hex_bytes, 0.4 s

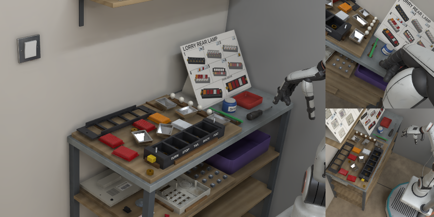R 575 807 1706, 0 100 0, -68 0 73, 121, tips 21 -15 175, 26 148 177, 6 104 168, -17 117 172, -39 131 152. Camera 969, 3 45 89, 100 -7 0

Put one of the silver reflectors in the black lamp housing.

80080080080080080044B8008008007ED7FD7F381C74962581B65D4F78535434C3
